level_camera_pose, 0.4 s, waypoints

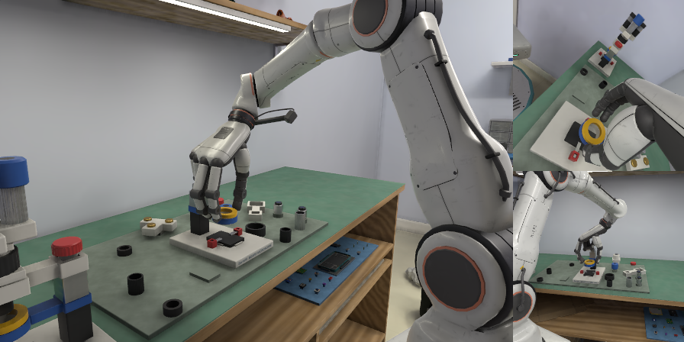R -69 251 784, -1 100 1, -60 0 -80, 59, tips 21 26 177, 34 106 178, 9 106 178, -14 57 91, -30 56 80. Base. Camera 359, 0 21 98, 100 -1 0
R483563446499600501440500420059t500500500i500500500m500500500r500500500l500500500 B500500500

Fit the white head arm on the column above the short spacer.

R483561446499600501440500420058t500502500i500498500m500499500r500501502l500500504
